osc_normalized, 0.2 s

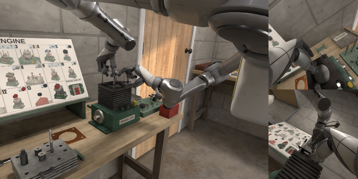R 606 -27 227, 84 34 -42, 39 15 91, 19, tips 14 26 134, 16 75 136, 7 47 80, -11 44 71. L 699 -30 224, -11 -9 -99, -99 1 11, 10, tips 17 -32 122, 18 -70 124, 7 -46 80, -11 -43 71. Base. Camera 42 512 422, 64 -71 -29, -73 -68 6

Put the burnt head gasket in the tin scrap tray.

[0.004, 0.008, -0.001, 0.011, -0.034, -0.057, 0.65, 0.000, 0.000, 0.000, 0.001, -0.008, 0.000, 0.000, 0.000, 0.000, 0.000, 0.000, 0.000, 0.003, 0.004, -0.088, 0.000, 0.000, 0.000, 0.80, 0.001, 0.011, 0.001, 0.000, 0.000, 0.000, 0.000, 0.000, 0.000, 0.000, 0.000, 0.000, 0.000, 0.000, 0.000]
